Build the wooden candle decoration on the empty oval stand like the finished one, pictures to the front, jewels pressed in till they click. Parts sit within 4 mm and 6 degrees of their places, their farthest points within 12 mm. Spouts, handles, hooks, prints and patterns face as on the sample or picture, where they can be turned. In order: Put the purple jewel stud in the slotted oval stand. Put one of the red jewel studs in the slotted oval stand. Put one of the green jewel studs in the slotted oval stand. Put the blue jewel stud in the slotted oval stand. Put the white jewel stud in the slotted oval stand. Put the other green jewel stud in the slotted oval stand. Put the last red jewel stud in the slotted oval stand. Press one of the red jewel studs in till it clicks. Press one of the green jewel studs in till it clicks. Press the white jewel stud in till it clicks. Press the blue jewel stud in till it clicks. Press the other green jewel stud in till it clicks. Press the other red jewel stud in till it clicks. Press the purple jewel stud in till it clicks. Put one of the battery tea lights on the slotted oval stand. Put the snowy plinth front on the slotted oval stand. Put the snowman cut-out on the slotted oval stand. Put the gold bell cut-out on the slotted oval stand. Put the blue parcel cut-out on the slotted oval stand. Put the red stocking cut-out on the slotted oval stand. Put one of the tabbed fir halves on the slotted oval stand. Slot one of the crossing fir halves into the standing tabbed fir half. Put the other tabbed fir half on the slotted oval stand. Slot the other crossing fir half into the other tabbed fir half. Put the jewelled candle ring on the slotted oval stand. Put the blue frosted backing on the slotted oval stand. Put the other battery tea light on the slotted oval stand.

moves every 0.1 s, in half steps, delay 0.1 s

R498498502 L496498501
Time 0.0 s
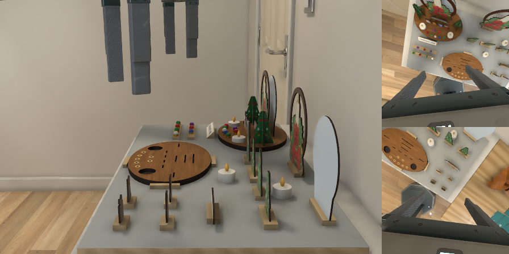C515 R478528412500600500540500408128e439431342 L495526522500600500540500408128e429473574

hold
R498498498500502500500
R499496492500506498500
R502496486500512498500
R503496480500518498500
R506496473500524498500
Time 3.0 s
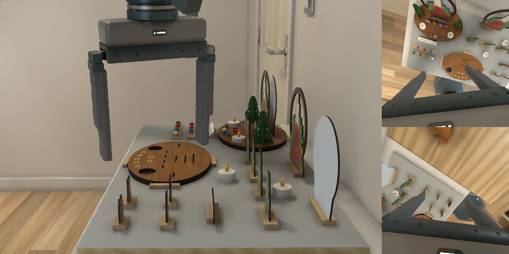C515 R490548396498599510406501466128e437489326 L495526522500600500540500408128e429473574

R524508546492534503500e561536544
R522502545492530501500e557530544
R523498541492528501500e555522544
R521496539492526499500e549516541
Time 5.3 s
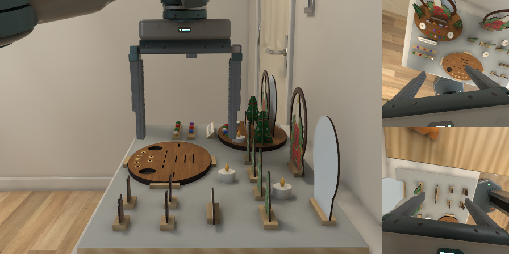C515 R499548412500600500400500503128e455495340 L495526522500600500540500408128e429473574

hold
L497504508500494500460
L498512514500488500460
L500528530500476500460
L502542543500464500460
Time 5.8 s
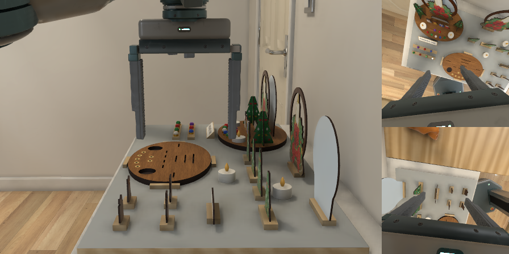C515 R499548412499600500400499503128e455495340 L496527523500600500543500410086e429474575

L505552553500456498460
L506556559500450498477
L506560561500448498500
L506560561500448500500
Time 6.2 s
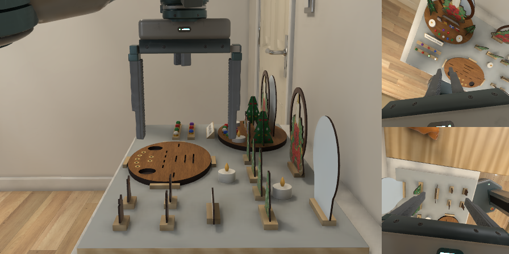C515 R499548412500600500400500503128e455495340 L497536532500600500564500423024e427479580

L506560563500448500500
L504562561500448500500
L506560563500446500500
L504562563500446498500
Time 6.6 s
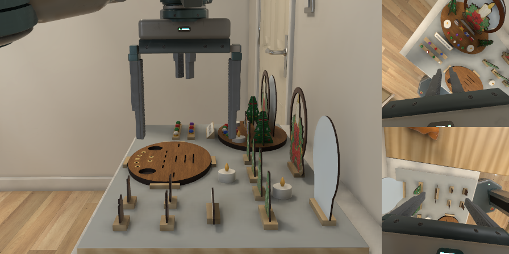C515 R499548412500600500400500503128e455495340 L498544540500600500581500441024e425484584

L504560563500446498500
L506560563500448498500
L506560561500448500500
L506560559500448500500
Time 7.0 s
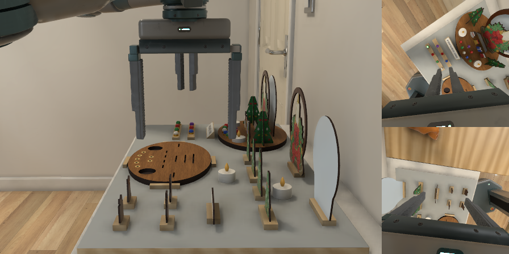C515 R499548412500600500400500503128e455495340 L499554549500600500594500466024e422490587

L505560557500448500500
L505558557500448498500
L503554553500448498500
L504552547500448498500
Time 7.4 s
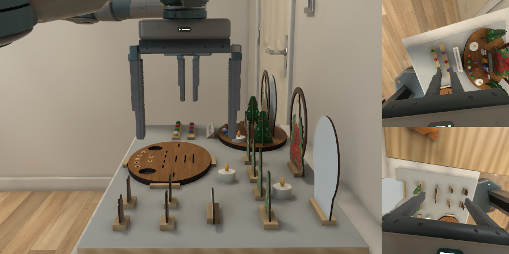C515 R499548412499600500400499503128e455495340 L500563558500600500600500493024e420495589

L502552543500450500500
L503552541500456500500
L503562539500470500500
L501568536
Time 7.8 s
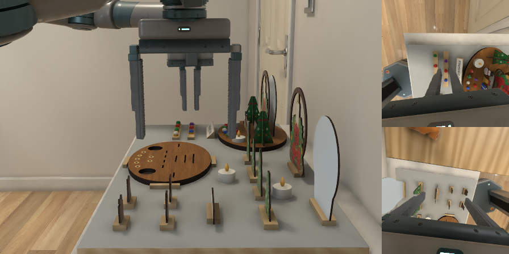C515 R499548412500600500400500503128e455495340 L501571565500600500598500518024e419499589

L500564528500492498500
L500552518
L499532508
hold
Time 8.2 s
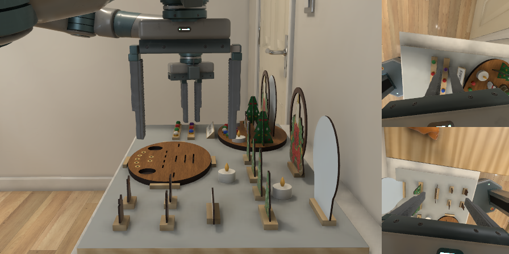C515 R499548412499600500400499503128e455495340 L502581569500600500597500523024e419504588

hold
hold
hold
hold
hold
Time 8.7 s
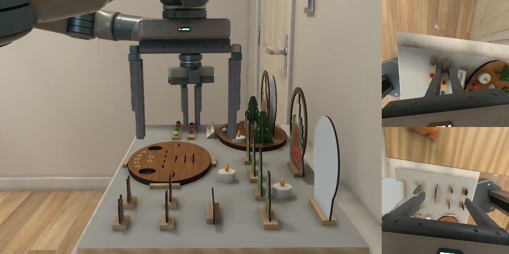C515 R499548412499600500400499503128e455495340 L502582569500600500597500523024e419504588

L496496501
hold
hold
L496496501
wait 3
L496498501500500500476
hold
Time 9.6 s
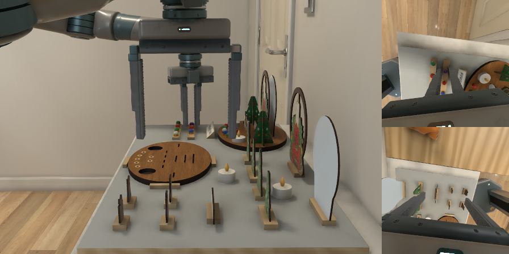C515 R499548412499600500400499503128e455495340 L502582569500600500597500524020e419504589

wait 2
L496494499
L496486499
L495470495
L492452487
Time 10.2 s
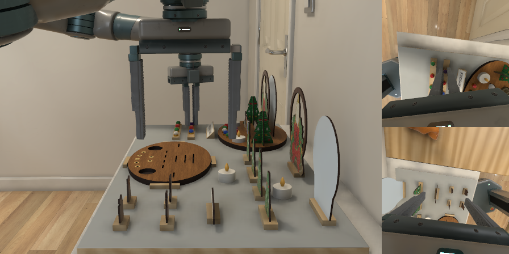C515 R499548412499600500400499503128e455495340 L502581569500600500597500524012e419503589

L485442464
L473444430
L463454396
L455468371
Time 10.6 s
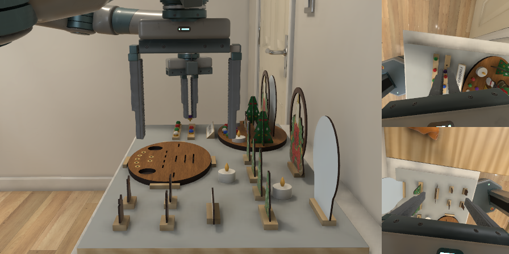C515 R499548412500600500400500503128e455495340 L500574563501600500597499524012e418500590

L452480358
L449488354
L447492352
L447494350
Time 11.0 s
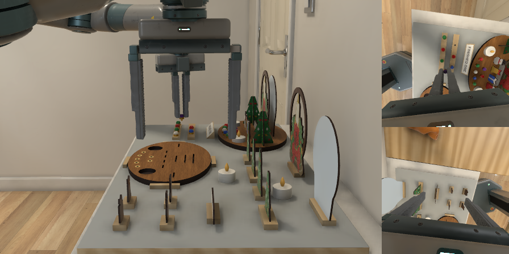C515 R499548412499600500400499503128e455495340 L493571542501600501597499524012e421500587

L447494350
L447496350
L449498352
L451504356
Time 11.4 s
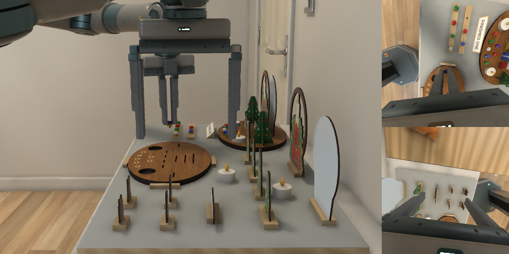C515 R499548412499600500400499503128e455495340 L485570519500600500597500524012e426502578

L453514367
L459526384
L467534413498502500500
L479536445
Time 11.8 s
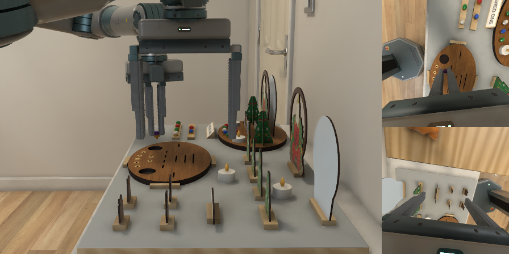C515 R499548411499600500400499503128e455495341 L479573497500600500597500523012e430505568

L488530472
L493520489
hold
hold
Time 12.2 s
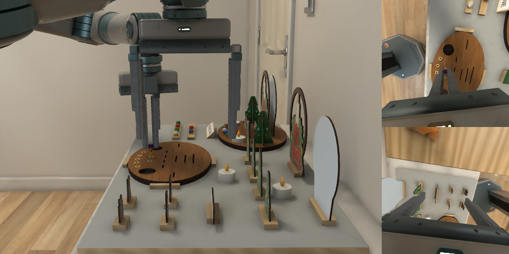C515 R499548412500600500400500503128e455495341 L477577494500600500597500523012e430508565

hold
hold
L500502500
L500508500500498500500
L500512500
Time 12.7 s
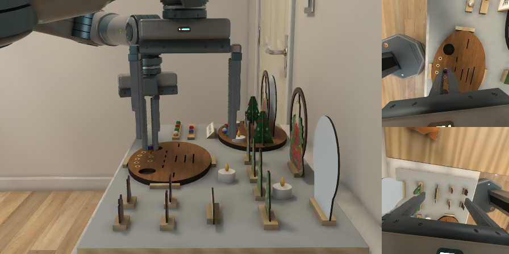C515 R499548412500600500400500503128e455495341 L477578494500600500597500523012e430508565

L500514500
L498514502
L498512502
hold
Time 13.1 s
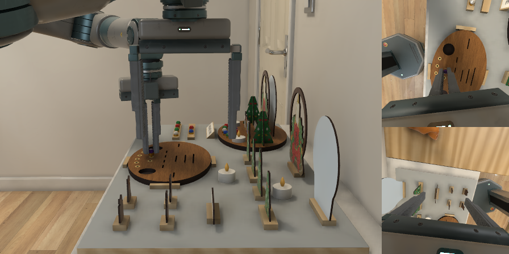C515 R499548412499600500400499503128e455495341 L478580494500600500597500524012e430509565

hold
hold
L498502502500500500510
L498502502500500500507
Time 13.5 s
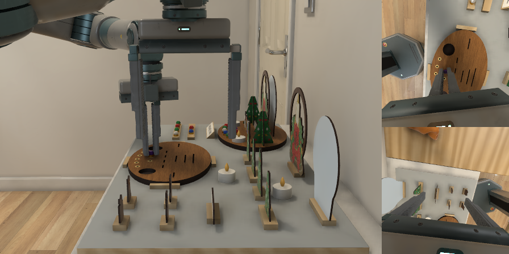C515 R499548412500600500400500503128e455495341 L477581494500600500597500524023e430509565

hold
hold
L498492500
L498480502
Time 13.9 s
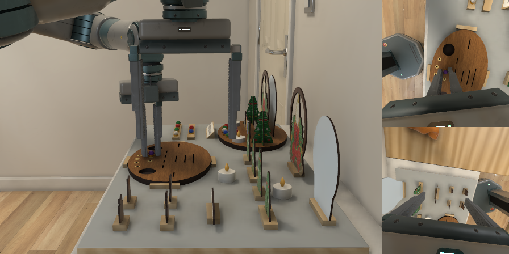C515 R499548412499600500400499503128e455495341 L478581494500600500597500524019e430510565

L500466516500500500505
L505454539
L512452574
L518460609
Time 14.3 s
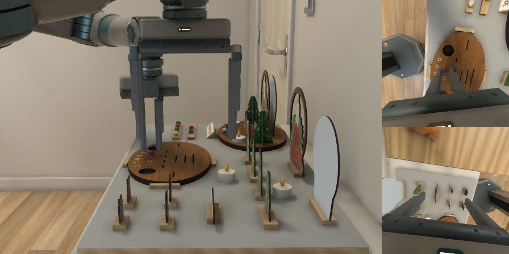C515 R499548411499600500400499503128e455495341 L478577496500600500597500523024e430506568

L522474634
L525486649
L526494653
L528498655
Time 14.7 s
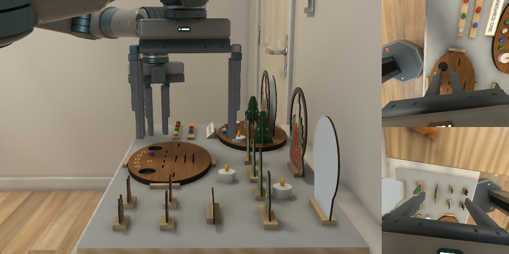C515 R499548412500600500400500503128e455495341 L482573519500600499597500524024e424503581

L528500655
L528502655
L526506653
L527510649
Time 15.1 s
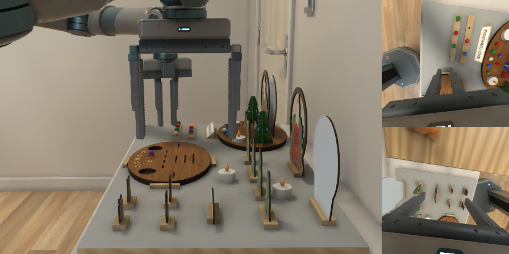C515 R499548412500600500400500503128e455495340 L487573539500600499597500523024e417502591

L522520636
L519534617
L513542586
L507542555502500498500
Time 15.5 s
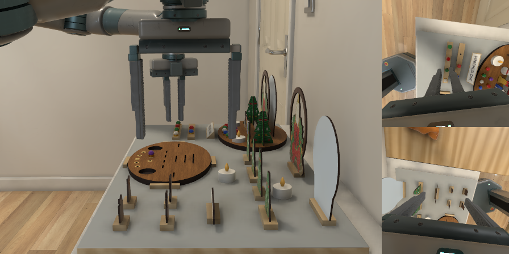C515 R499548412500600500400500503128e455495340 L490577559500600499597501524024e413502596

L502534529
hold
hold
hold
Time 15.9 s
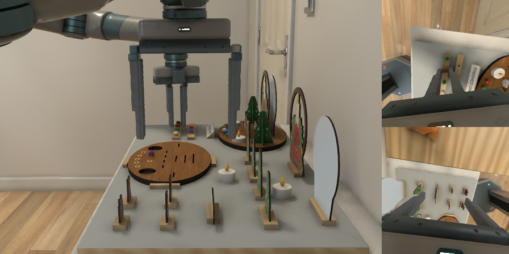C515 R499548412499600500400499503128e455495340 L491582564500600500597500523024e412504596

hold
hold
L498498500500500500476
hold
hold
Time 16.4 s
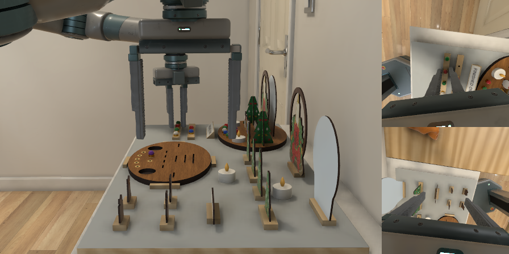C515 R499548412499600500400499503128e455495340 L491582564500600500597500523013e412504596

hold
L498494502
L498484502
L497470496
L496452487
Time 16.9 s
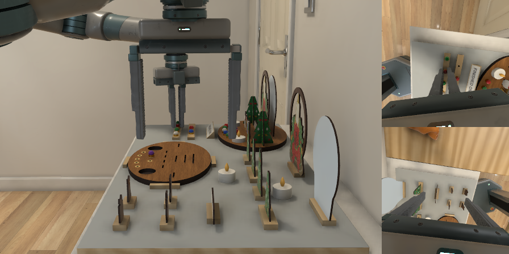C515 R499548412499600500400499503128e455495340 L491581564500600500597500523013e413504596

L489444462
L484444425
L476454390
L474468365
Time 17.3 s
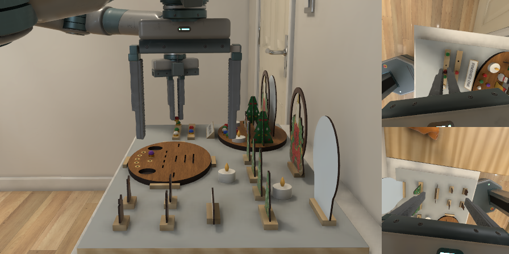C515 R499548412500600500400500503128e455495340 L490574558500600500597500524013e414500595

L471480355
L470490349
L470494347
L468494344
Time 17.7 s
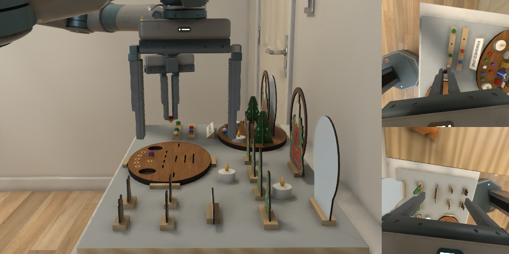C515 R499548411499600500400499503128e455495340 L486571536500600501597500523013e420500587

L468494346
L468494346
L468498346
L470504349
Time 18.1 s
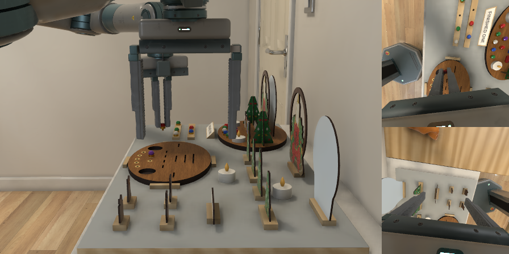C515 R499548412499600500400499503128e455495340 L482570513500600501597500523013e427502575

L472514361
L476526380
L482534411
L485538444
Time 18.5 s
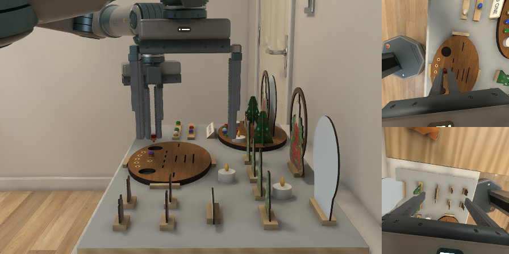C515 R499548411499600500400499503128e455495341 L478573492500600501597500523013e433504562

L492530471e502530472
L496518487
hold
L496502499
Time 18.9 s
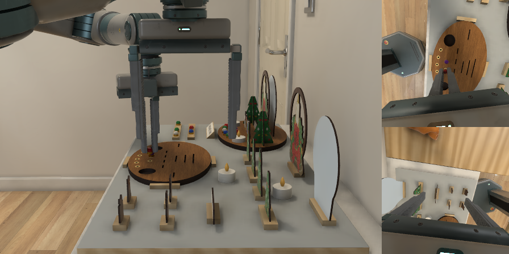C515 R499548412500600500400500503128e455495341 L477577486500600500597500524013e433508559

hold
hold
hold
L498504502
L498508502
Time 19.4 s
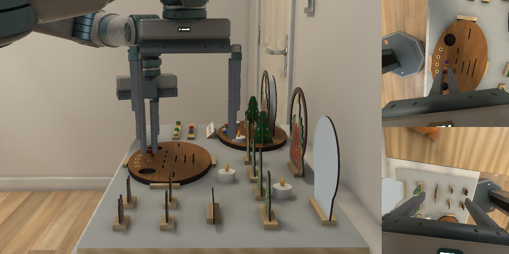C515 R499548412499600500400499503128e455495341 L477578486500600500597500523013e433508559

L498514502
L498514500
L498514500
L498512502
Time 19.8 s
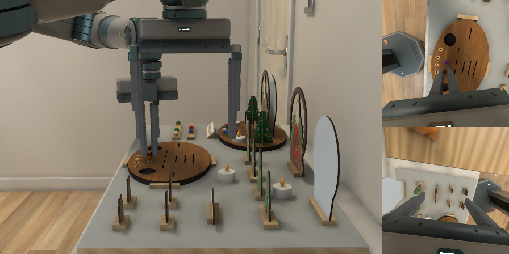C515 R499548412499600500400499503128e455495341 L477580486500600500597500523013e432509558

L498508502
hold
L498502502
hold
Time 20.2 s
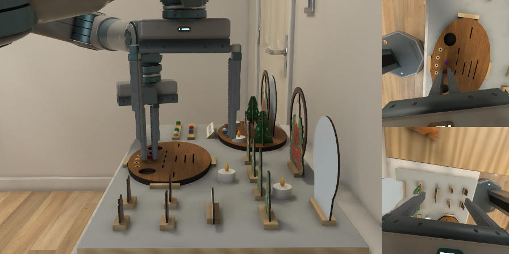C515 R499548412500600500400500503128e455495341 L477581486500600500597500523013e432510558

hold
L498502502500500500510
L498502502500500500506
hold
hold
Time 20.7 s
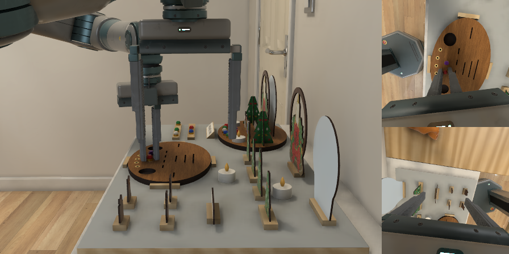C515 R499548412499600500400499503128e455495341 L477581486500600500597500523019e432510558

L496492499
L496482501
L500468514500500500505
L505454537
L513452570
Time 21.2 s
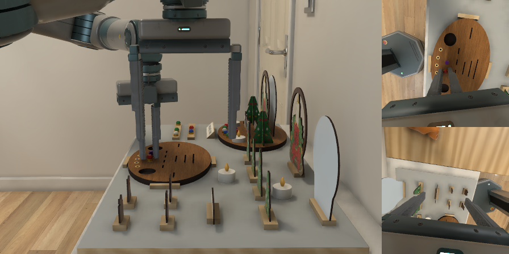C515 R499548412499600500400499503128e455495341 L478578488500600500597500523024e432508560

L519460603
L521474628
L525486643
L527492647
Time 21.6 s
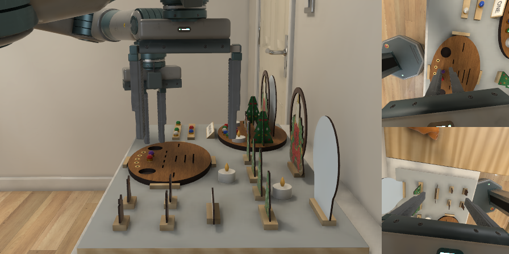C515 R499548412499600500400499503128e455495341 L480573502500600500597500523024e428504572

L527498649
L529500649
L528502651
L527506649
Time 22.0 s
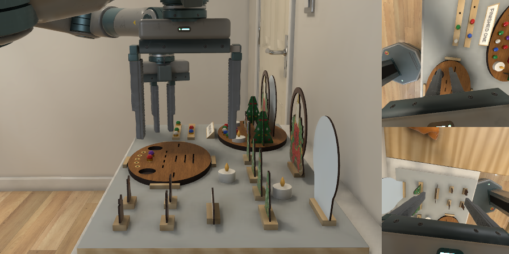C515 R499548412500600500400500503128e455495340 L485573524500600500597500523024e422503584

L525510645
L523522630
L519534612
L513542582
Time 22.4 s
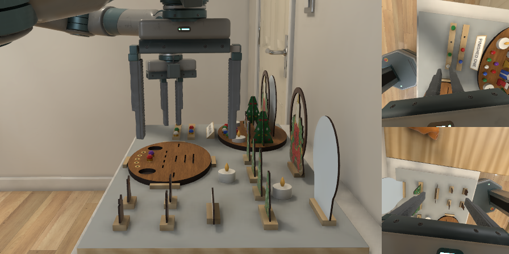C515 R499548412500600500400500503128e455495340 L489575545500600500597500523024e417503591

L508542549
L503532527
hold
L499508504500500498500
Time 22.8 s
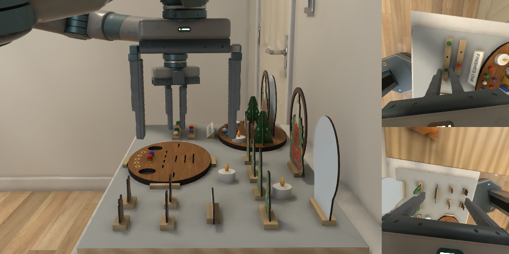C515 R499548412500600500400500503128e455495340 L491582553499600500597501523024e416505592

L498502502
hold
hold
hold
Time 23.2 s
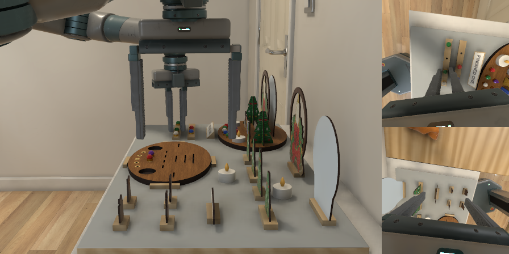C515 R499548412499600500400499503128e455495340 L491582554500600500597500523024e415505592

L498498500500500500476
hold
hold
hold
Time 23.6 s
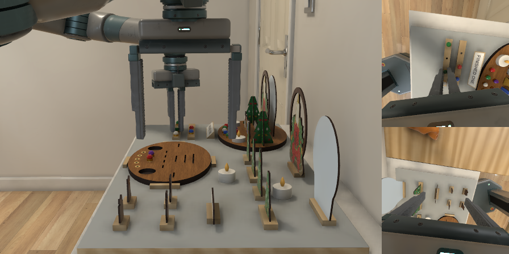C515 R499548412499600500400499503128e455495340 L491582553500600500597500523013e415505592

L498492502
L498484502
L496468497
L494452487
L487444462
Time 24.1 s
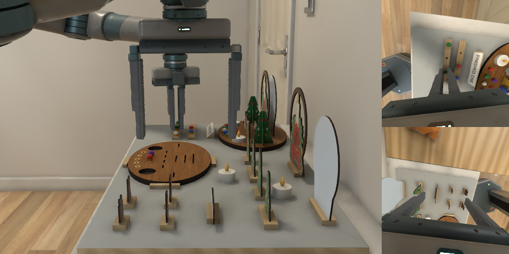C515 R499548412499600500400499503128e455495340 L491579553500600500597500523013e415504593

L478444426
L468456393
L463468370
L460480358
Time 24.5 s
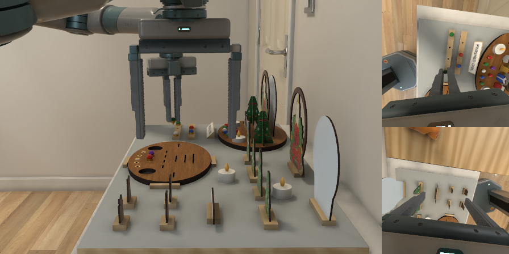C515 R499548412499600500400499503128e455495340 L488572540500600500597500523013e418501590

L457488351
L458494349
L456496349
L458496349
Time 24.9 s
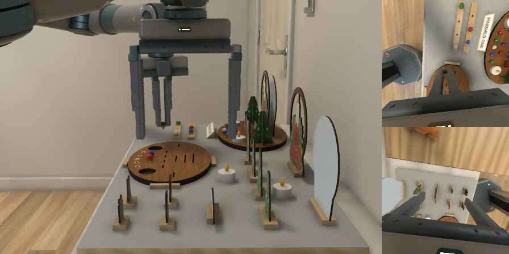C515 R499548412499600500400499503128e455495340 L482571517500600500597500523013e424502580

L458494349
L460498349
L459502351
L462514364
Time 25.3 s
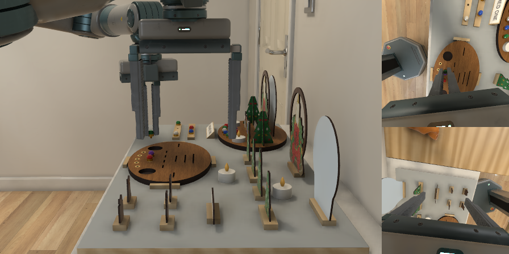C515 R499548412499600500400499503128e455495340 L476571494500600500597500523013e431503567

L465526382
L473536412
L481538445
L490530472
